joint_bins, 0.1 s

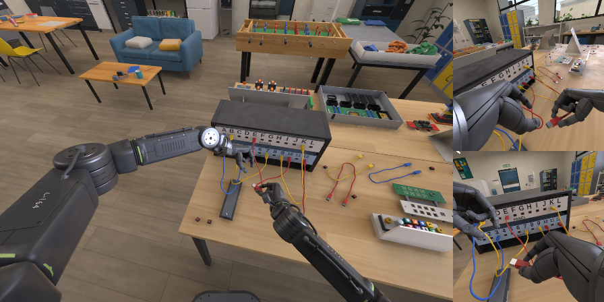R joints -5 31 -33 118 -19 -51 113, 467 -132 155, 50 58 -65, 76 -65 0, 3, tips 12 28 104, 13 49 106, 6 38 52, -9 35 47, -18 35 42. L joints 71 20 -92 77 105 -37 5, 515 -87 224, -39 -37 -84, -69 73 1, 12, tips 13 -22 105, 13 -56 105, 6 -37 62, -8 -34 56, -18 -34 49. Torso joints 924. Base. Head 0 48. Camera 131 -11 743, 67 0 -75, 0 -100 -1

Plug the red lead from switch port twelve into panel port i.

128 129 129 128 129 129 128 0 128 128 128 128 128 128 128 128 128 128 128 128 128 128 128 128 127 128 126 128 128 128 37 128 128 128 128 128 128 128 128 128 128 128 128 128 128 128 128 131 146 122 128 128
